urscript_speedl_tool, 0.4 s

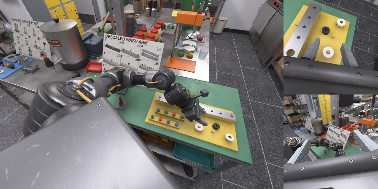R 203 49 108, -47 10 87, 86 -15 48, 110. L 296 522 310, 75 64 -15, -21 1 -98, 54. Base. Head 50 49. Camera 629, 0 75 66, 100 0 0

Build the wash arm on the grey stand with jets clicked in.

speedl(in_tool([0.000, 0.000, 0.000, 0.00, 0.00, 0.00]), a=5) # right
rq_move(0) # right
speedl(in_tool([-0.064, 0.007, 0.067, 0.02, -0.03, -0.05]), a=5) # left
rq_move(131) # left
set_base([0.000, 0.000, 0.000])
set_head([0.00, 0.00])
